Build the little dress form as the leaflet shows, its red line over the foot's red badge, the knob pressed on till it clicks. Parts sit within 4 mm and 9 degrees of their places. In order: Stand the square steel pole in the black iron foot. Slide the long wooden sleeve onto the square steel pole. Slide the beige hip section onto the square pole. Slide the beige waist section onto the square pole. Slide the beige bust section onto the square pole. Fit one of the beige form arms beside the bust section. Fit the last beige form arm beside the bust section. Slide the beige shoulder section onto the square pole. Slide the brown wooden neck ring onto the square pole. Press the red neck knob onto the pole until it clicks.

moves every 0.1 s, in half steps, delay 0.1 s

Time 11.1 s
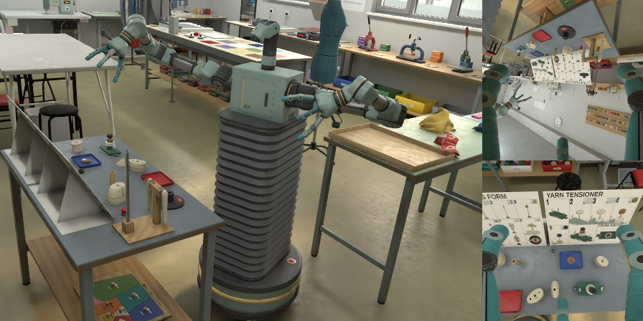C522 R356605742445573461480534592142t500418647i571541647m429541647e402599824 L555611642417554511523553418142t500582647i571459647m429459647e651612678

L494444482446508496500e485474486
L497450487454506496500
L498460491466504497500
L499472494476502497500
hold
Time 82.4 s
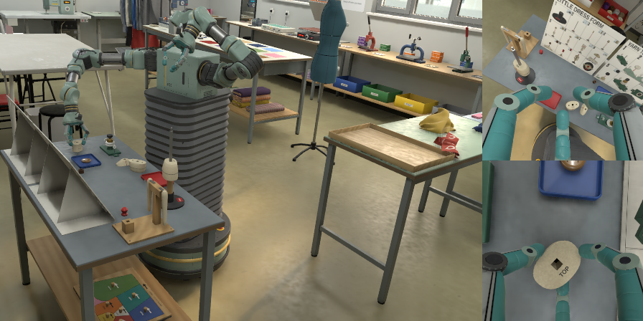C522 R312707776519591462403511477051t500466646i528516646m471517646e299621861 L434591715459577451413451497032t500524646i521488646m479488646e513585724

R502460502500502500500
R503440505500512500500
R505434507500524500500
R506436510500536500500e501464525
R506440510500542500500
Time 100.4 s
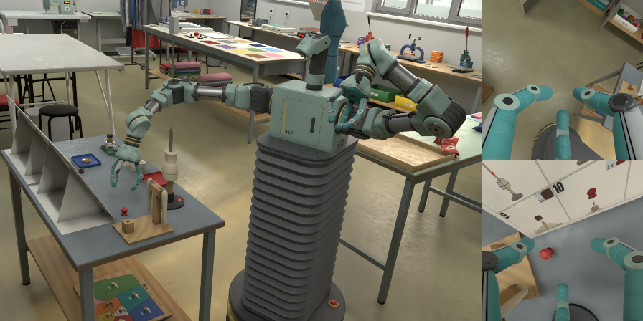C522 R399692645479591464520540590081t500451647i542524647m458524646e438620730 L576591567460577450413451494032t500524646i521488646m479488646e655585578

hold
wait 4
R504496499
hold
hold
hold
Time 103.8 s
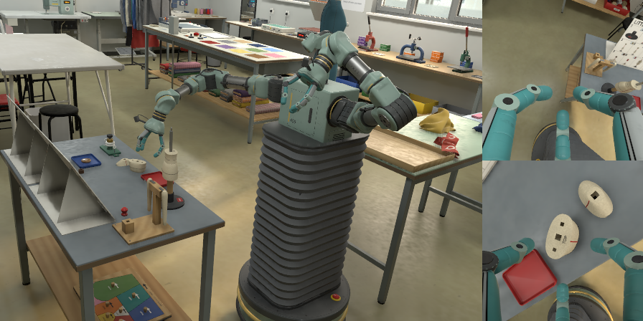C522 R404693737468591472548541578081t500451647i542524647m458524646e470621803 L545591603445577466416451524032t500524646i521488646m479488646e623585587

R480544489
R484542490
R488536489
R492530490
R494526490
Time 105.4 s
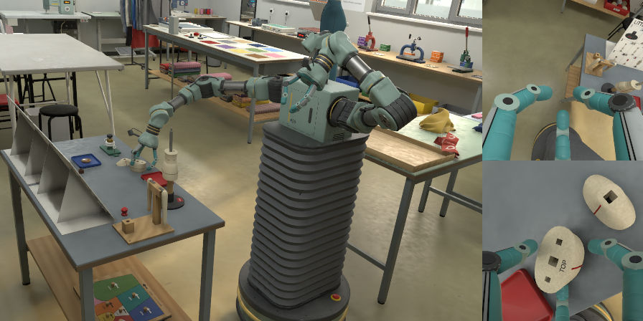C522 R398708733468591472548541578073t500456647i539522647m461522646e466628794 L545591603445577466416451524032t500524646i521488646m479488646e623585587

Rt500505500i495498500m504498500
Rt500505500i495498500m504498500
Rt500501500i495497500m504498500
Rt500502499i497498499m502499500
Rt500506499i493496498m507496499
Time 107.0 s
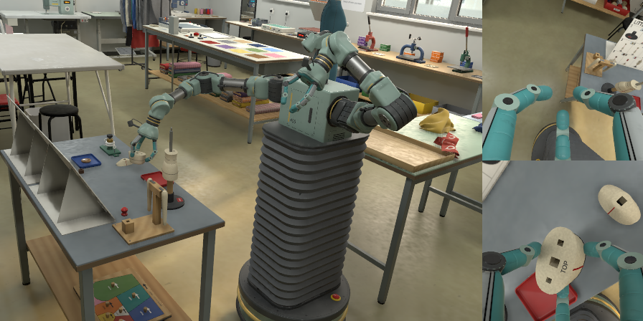C522 R400693724467591474554541574061t500462647i533519647m466520646e464623792 L545591603445576466416451524032t500524646i521488646m479488646e623585587

R521406412500524500500
R525402415500524500500e483448437
R528400418500522500500
R532400421500522500500
R533402423500522500500
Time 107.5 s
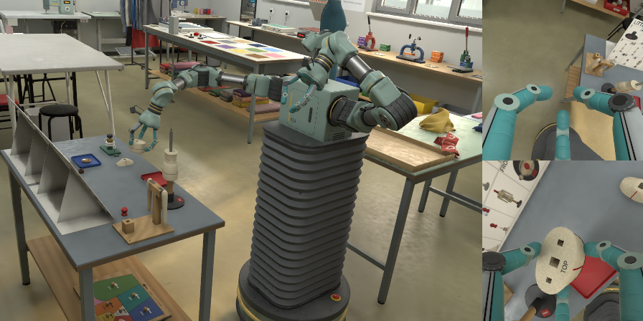C522 R404671704462591481567541562061t500462647i533519647m466520646e460612779 L545591603445576466416451524032t500524646i521488646m479488646e623584586

R535400426500524500500
R537400426500524500500
R541400427500524500500
R544402428500522500500
R548402429500522500500
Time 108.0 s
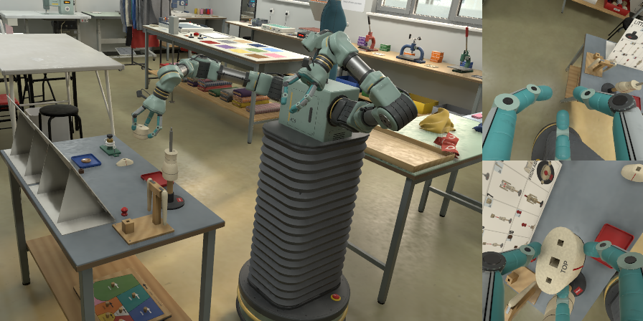C522 R412651688460591487576541550061t500462647i533519647m466520646e459599762 L545591603445577466416451524032t500524646i521488646m479488646e623584586

R553406428500522500500
R557410426502524500500
R563416426502524500500
R572424424500522502500
R580434423500522502500i491493498
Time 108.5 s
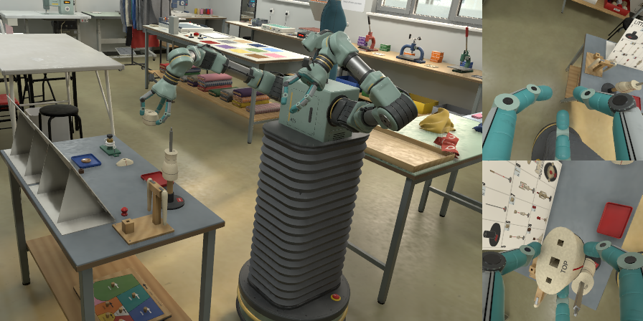C522 R424630671458591496584540535061t500462647i533519647m466520646e465584742 L545591603445577466416451524032t500524646i521488646m479488646e623584586

R588454425500522500500
R592474426500522500500
R590496434500522500500
R582512444500520500500
R561520462498514500500
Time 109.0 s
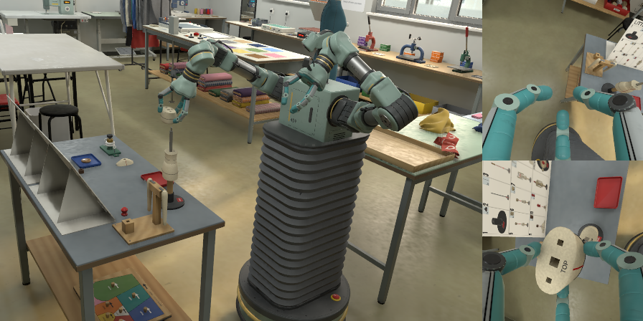C522 R446622652458590504589541518061t500462647i533519647m466520646e476575722 L545591602445576466416451524032t500524646i521488646m479488646e623584586

R540518478498508500500
R520510494
hold
hold
R502496502
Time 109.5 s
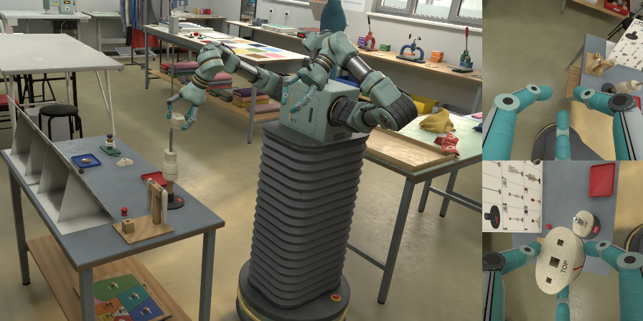C522 R453625648458591506590541513061t500462647i533519647m466520646e479576715 L545591603445577466416451524032t500524646i521488646m479488646e623584587

hold
R499498504
R492500517500502500500
R485502532502502498500
R478504546503502497500
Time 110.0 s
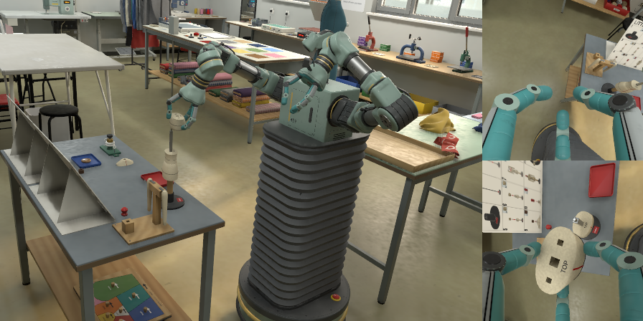C522 R452625649458591506590541513061t500462647i533519647m466520646e479576715 L545591602445576466416451524032t500524646i521488646m479488646e623584586

R476504552503502497500
R477504550503502497500
R481506541502502498500
R488508528502502498500
R494512517
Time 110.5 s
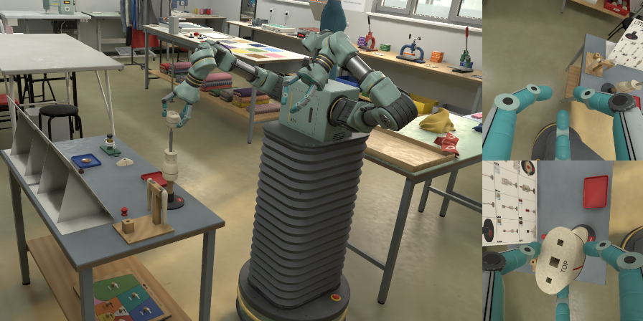C522 R447627659460591509591539512061t500462647i533519647m466520646e474576723 L545591603445576466416451524032t500524646i521488646m479488646e623584586

R498514508
R501516504
R502516502
R501516504
R499518504
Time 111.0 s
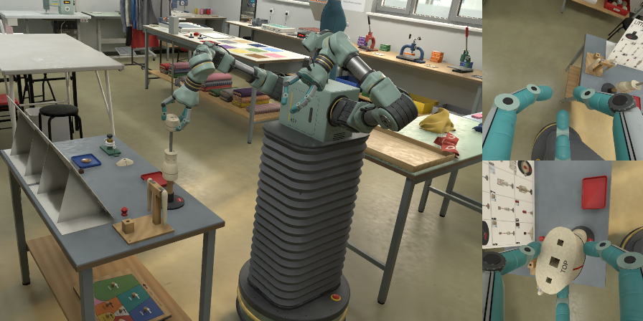C522 R446631660460591510592538512061t500462647i533519647m466520646e473578725 L545591602445577466416451524032t500524646i521488646m479488646e623584586

R499518504
R502516502
R502514502
R501510504
R501504504
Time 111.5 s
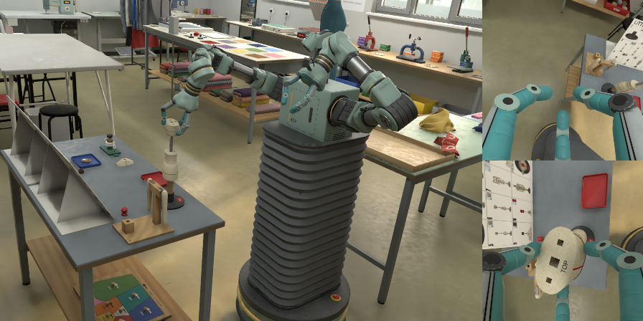C522 R446635659460591510592538512061t500462647i533519647m466520646e472581725 L545591603445577466416451524032t500524646i521488646m479488646e623584586

hold
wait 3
R499498506
hold
hold
hold
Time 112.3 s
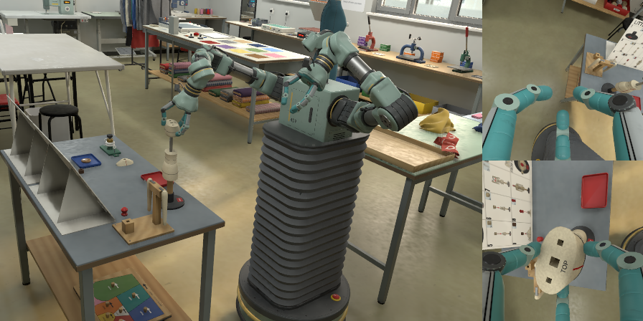C522 R446636660460591510592538512061t500462647i533519647m466520646e471582725 L545591603445576466416451524032t500524646i521488646m479488646e623584586

R501496504
hold
R501498504
R501510504
R501522504i491493497m508493498
R502534502
R500536502
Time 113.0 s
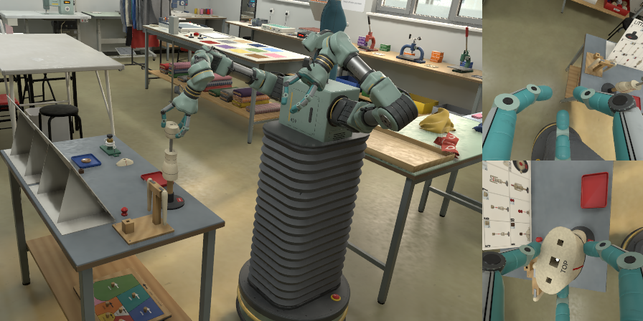C522 R446638660460591510592538512061t500462647i533519647m466519646e471583725 L545591603445576466416451524032t500524646i521488646m479488646e623584586

R500540502
R499538504
R502538502
R501538504
R502534502
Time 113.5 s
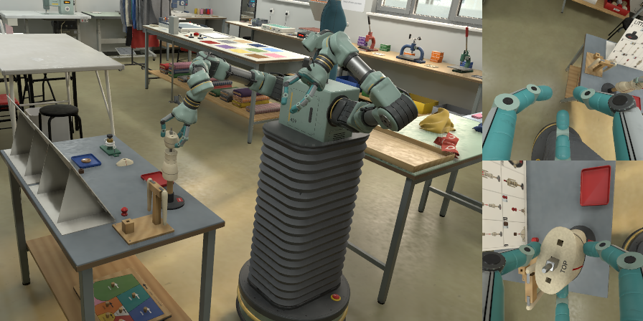C522 R446648660460591510592538512061t500462647i533519647m466519646e469588725 L545591603445577466416451524032t500524646i521488646m479488646e623584586

R501530504
R502516502
R501506504
hold
hold
Rt500504499i496496499m505497499
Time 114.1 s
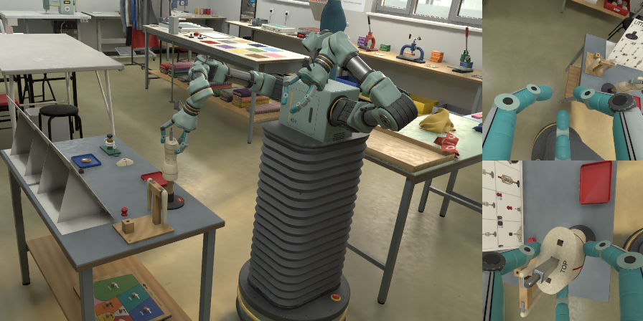C522 R446653660460591510592538512061t500462647i533519647m466519646e467592725 L545591603445576466416451524032t500524646i521488646m479488646e623584586

Rt500501500i499500500m501500500
Rt500499500i501501500m499501500
Rt500498500i502501500m497501500
Rt500496500i503501500m497501500
Rt500493500i506503500m494503500
Rt500492500i507504500m494504500
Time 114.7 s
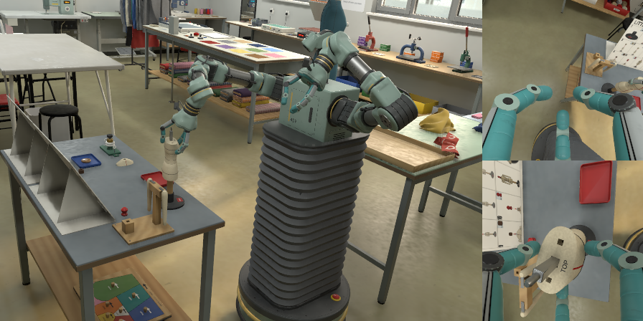C522 R446653660460591510592538512065t500459647i535520647m464520646e467592725 L545591603445576466416451524032t500524646i521488646m479488646e623584586

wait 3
Ri501501500
hold
hold
R503480503t500502500i497498500m503499500
R506458501t500506499i492496499m508496499
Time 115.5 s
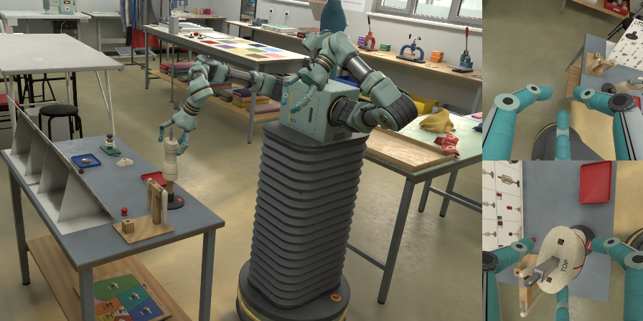C522 R446653660460591510592538512082t500451647i542524647m458524646e467592725 L545591603445576466416451524032t500524646i521488646m479488646e623584586

R508432500t500502500i497499500m503499500
R512418501t500499500i502501500m499501500
R514408501500500502500m496502501
R516410503499500506500t500499500
R518436510500500518500
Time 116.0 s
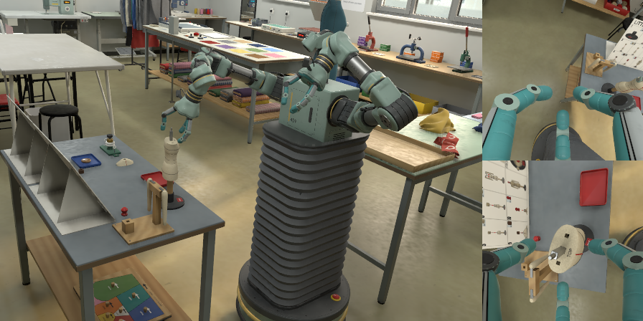C522 R448639660460591509591539512077t500453647i540523647m460523646e471583725 L545591603445576466416451524032t500524646i521488646m479488646e623584586

R520468519498500530500
R520492523498502536500
R518496522497502534500
R513498517499500524500
R510496512499500514500
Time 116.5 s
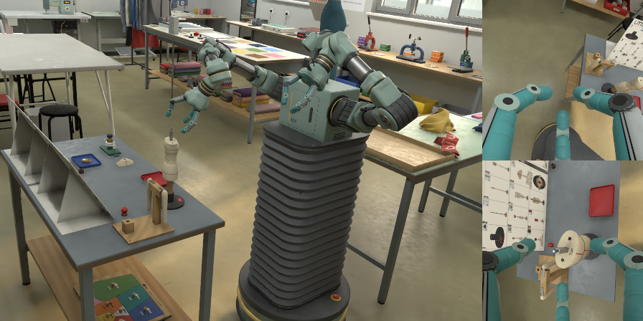C522 R451630662444582508583555511079t500453647i541524647m459524647e474575727 L545591603445576466416451524032t500524646i521488646m479488646e623584586

hold
R501498504500500502500
R499498504500500502500
hold
hold
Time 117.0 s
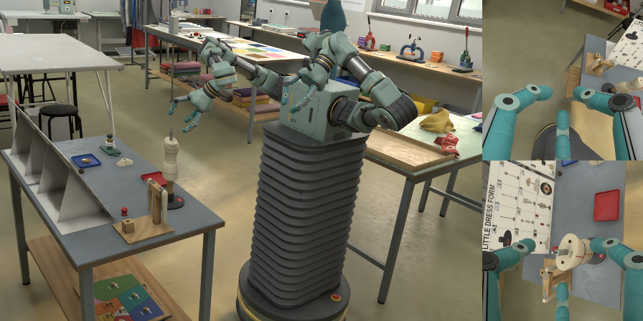C522 R452630664436577508577563511079t500453647i541524647m459524647e474574727 L545591603445577466416451524032t500524646i521488646m479488646e623584586

hold
B505505501
B514515503
B524526506
R501502486 B531535508
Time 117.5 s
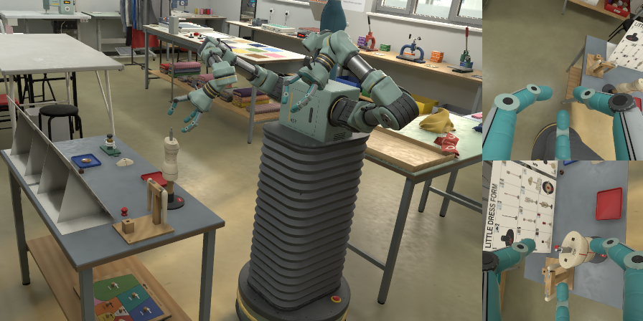C522 R452630660436576507577563510079t500453647i541524647m459524647e474574723 L545590600445576465416451524032t500524646i521488646m479488646e623584583

B537541509
B541545510
B542546511
B539544510
B534538508
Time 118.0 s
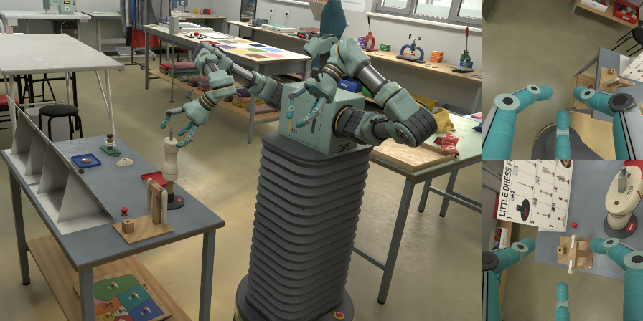C522 R452630622436576505576563514079t500453647i541524647m459524647e472574690 L547592565447577464415451520032t500524646i521488646m479488646e625584556

B528530507
B519521505
B509510502
hold
hold
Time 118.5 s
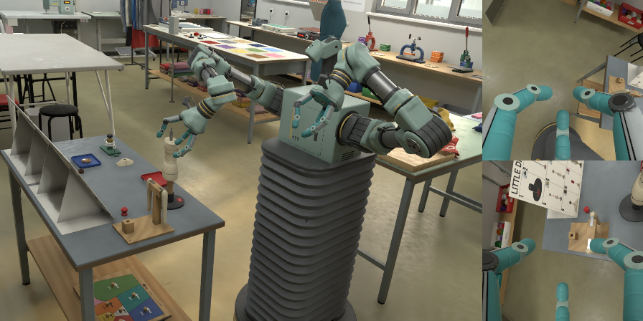C522 R452631604436576505576563515079t500453647i541524647m459524647e470573670 L549592548447577463415451519032t500524646i521488646m479488646e627584538

hold
hold
hold
hold
hold
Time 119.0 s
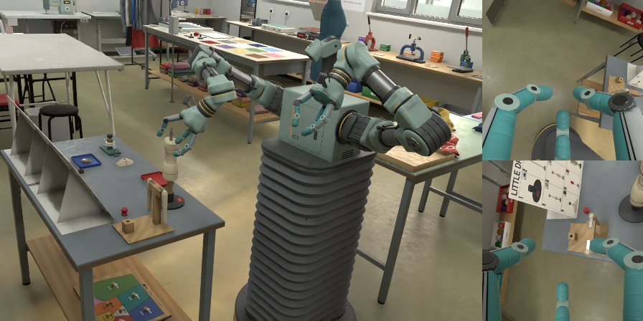C522 R452630605436576504576563515079t500453647i541524647m459524647e471574669 L549591549447577463415451519032t500524646i521488646m479488646e627584538

hold
hold
hold
hold
R500516502500500492500t500507500i494497500m506497500
